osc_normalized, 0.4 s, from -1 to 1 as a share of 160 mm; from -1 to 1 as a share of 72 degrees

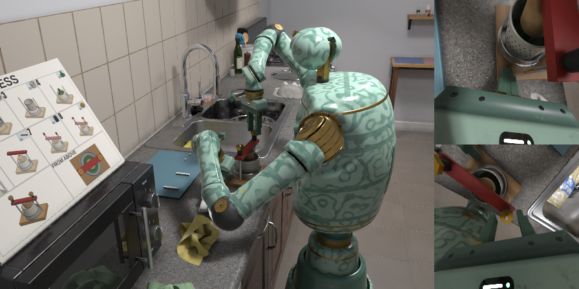R 307 -115 166, -1 1 -100, 66 -75 -1, 42. L 376 23 35, -22 -53 -82, -92 39 -1, 0. Base. Camera 59 1314 726, 24 -89 -39, -97 -25 -4

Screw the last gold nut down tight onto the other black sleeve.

[-0.002, -0.004, -0.005, 0.005, -0.007, 0.707, 0.23, 0.000, 0.000, 0.000, 0.000, 0.000, 0.000, 1.00, 0.000, 0.000, 0.000]
